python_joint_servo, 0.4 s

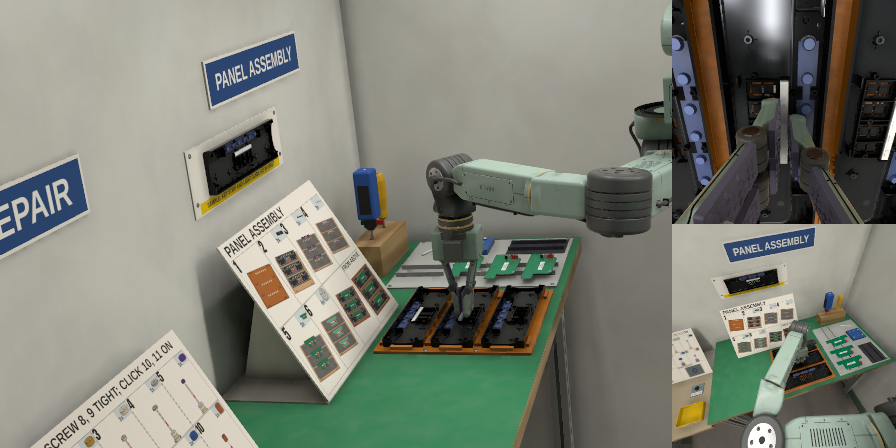R joints -91 96 87 123 84 89 50, 580 195 28, 2 0 -100, 99 13 2, 5. Torso joints 600. Base. Camera -59 1842 694, 45 -85 -27, -89 -44 -13
arm.servo_j([-1.593, 1.669, 1.513, 2.155, 1.464, 1.550, 0.877])
arm.gripper.move(0.005)
torso.move(0.600)
base.move(0.000, 0.000, 0.000)

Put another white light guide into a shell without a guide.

arm.gripper.move(0.020)
